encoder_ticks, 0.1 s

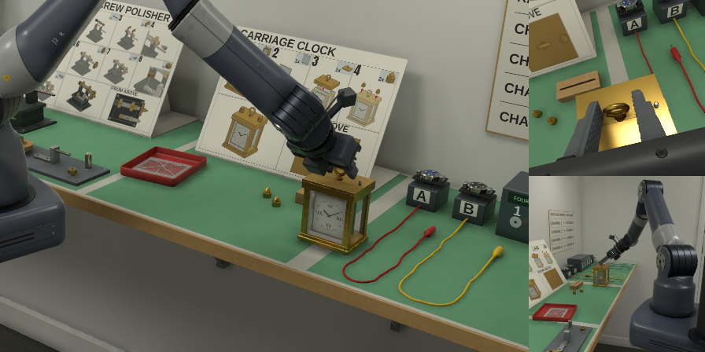R joints 50 51 77 67 48 71, 555 -350 142, 75 18 -64, 23 -97 0, 35. Torso joints 587. Camera -561 -1279 697, 66 66 -37, 72 -69 6
2616,2624,2927,2809,2599,2853,35,587

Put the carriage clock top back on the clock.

2616,2626,2928,2813,2598,2848,37,587
